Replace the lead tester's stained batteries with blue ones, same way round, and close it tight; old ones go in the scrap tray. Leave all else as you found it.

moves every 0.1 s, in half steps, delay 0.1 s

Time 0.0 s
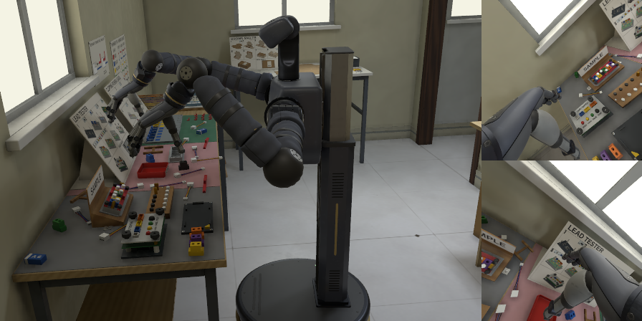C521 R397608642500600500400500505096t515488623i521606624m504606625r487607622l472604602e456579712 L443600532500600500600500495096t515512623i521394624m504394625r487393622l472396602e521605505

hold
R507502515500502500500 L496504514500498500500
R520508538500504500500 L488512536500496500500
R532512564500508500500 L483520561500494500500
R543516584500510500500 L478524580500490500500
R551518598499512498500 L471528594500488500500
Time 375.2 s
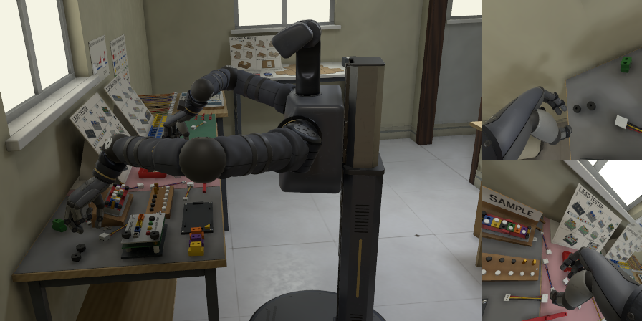C521 R441628621500600500409500541029t515516624i515578625m506543574r490540566l478539560e484585689 L394644515501600501588499548029t515475625i523432625m506432625r490460566l478461560e478585469

L461546490498464501500
L489548496498488501500e483512517
L502530499e494504505
hold
hold
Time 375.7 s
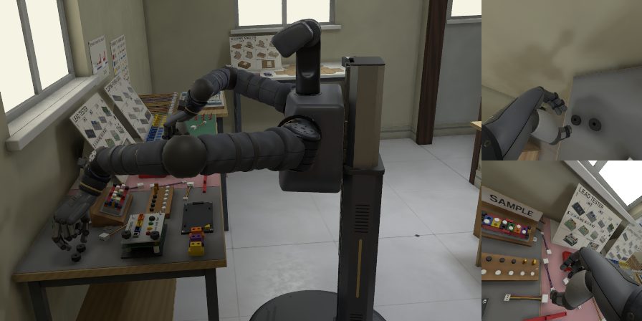C521 R441628621500600500409500541029t515516624i515578626m506543574r490540566l478539560e484584689 L387654513500600500574500567029t515475625i523432625m506432625r490460566l478461560e467587480

hold
hold
hold
L500500497
hold
hold
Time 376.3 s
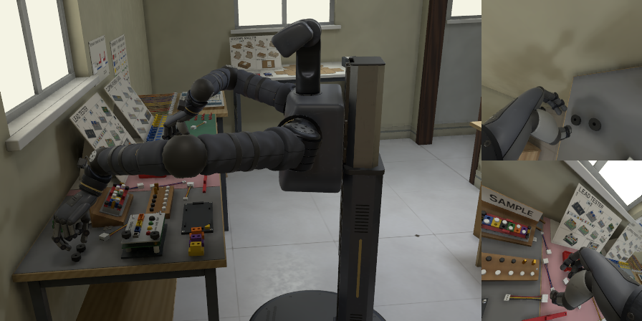C521 R441628621500600500409500541029t515516624i515578626m506543574r490540566l478539560e484584689 L387654513500600500574500567029t515475625i523432625m506432625r490460566l478461560e467587480

L500504500
L495522504
L492540509
L494546508
L498538504t500494500i500503500m500505500
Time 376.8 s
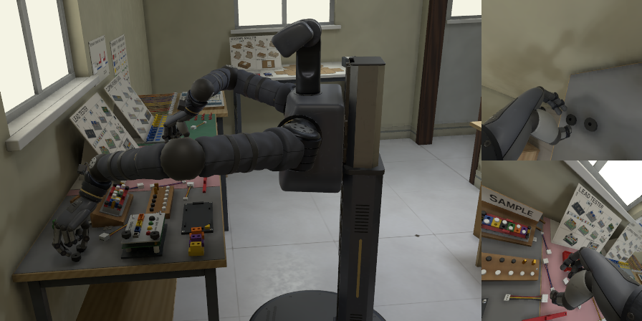C521 R441628621500600500409500541029t515516624i515578625m506543574r490540566l478539560e484584689 L386660514500600500574500567029t515475625i523432625m506432625r490460566l478461560e466589481

L500520500500498500500i500504500
Lt500494500m500505500
Lt500496500i500504501m500504500
Lt500498499i500501500m500501499
Lt501494498i500502499m500502499r500500499l500500499
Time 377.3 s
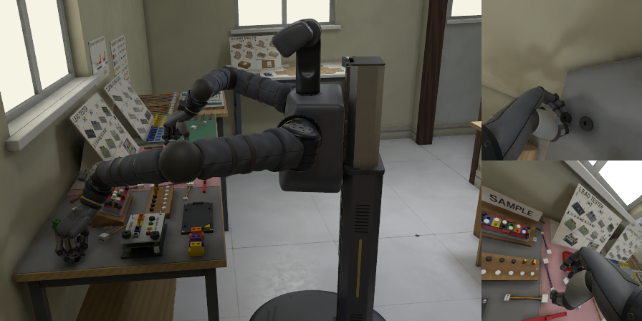C521 R441628621500600500409500541029t515516624i515578626m506543574r490540566l478539560e484584689 L386664514500600500574500567019t515470625i524435626m506437626r490460566l478461560e465591482

Lt501489497i499504498m500504498r500500497l501500497
L500496500t501488496i499505498m500505498
L500472500t501489497m499506498r500500497l501499497
L501442502500498500500i499506498r500500497l501500497
L506416508500486500500l500500498
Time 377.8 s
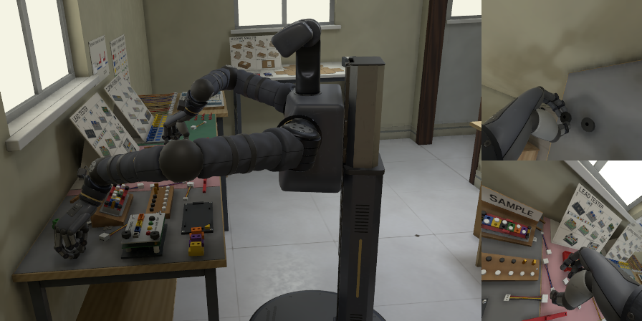C521 R441628621500600500409500541029t515516624i515578625m506543574r490540566l478539560e484584689 L386660514500600500574500568017t515468624i523435625m506438625r490460562l479460556e465590482

L514408517500470500500m500505498r500500497l500500498
L528436534500440500500
L543474550500410500500r500499497l500499498e458482575
L550496558499394498500e454494589
L551500559499390498500e458490597
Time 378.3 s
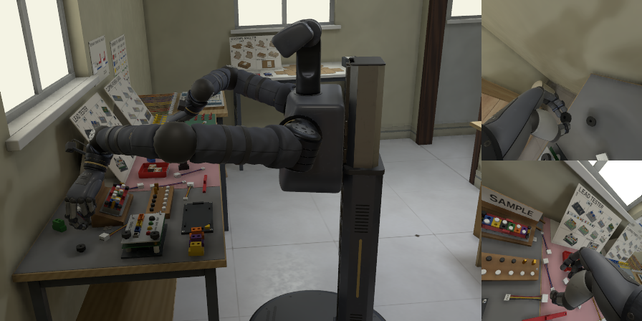C521 R441628621500600500409500541029t515516624i515578626m506543574r490540566l478539560e484585689 L393644522500600501529499596017t515468624i523435625m506438625r490460558l479460553e461582491

L552500558499390498500r500499498l500499498e468482593
L552498558499390498500e478486583
L549500553499390498500e482502564
L540502545500390497500t500489497r499498499e488516539
L529502533502390499500e493516516
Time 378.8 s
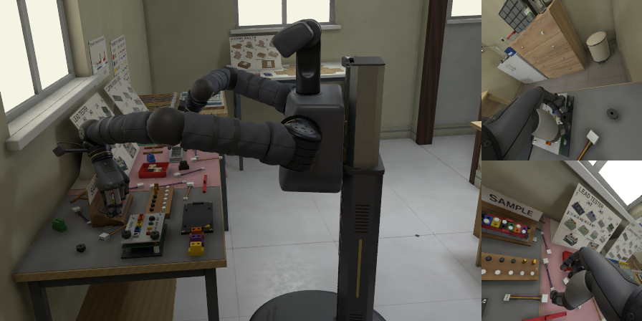C521 R441628621500600500409500541029t515516624i515578626m506543574r490540566l478539560e484585689 L407644537499600500433500574017t515468624i523435625m506438625r490459556l478459551e454580512

L522500523500392500500
L517500517500390500500
L513502513502390499500
L512502511502390499500
L512502511502390499500
